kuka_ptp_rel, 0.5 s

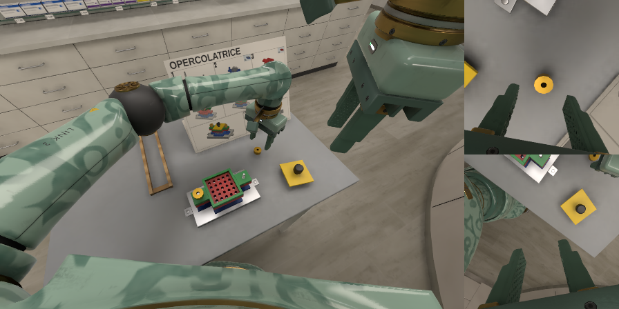R joints 130 40 -87 125 -94 115 -32, 319 -133 323, 0 1 -100, 99 -16 0, 39. L joints 86 -3 -87 64 114 -108 61, 507 -56 75, -1 1 -100, 65 76 0, 52. Torso joints 332. Base. Camera 141 5 498, 58 5 -81, 8 -100 0

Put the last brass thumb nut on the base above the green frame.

R: PTP_REL {A1 1.94, A2 5.08, A3 -0.74, A4 0.30, A5 -0.31, A6 2.77, A7 -5.76}
L: PTP_REL {A1 0.05, A2 -0.42, A3 -0.15, A4 -0.55, A5 0.14, A6 -0.25, A7 -0.04}
L: GRIP(49.3)
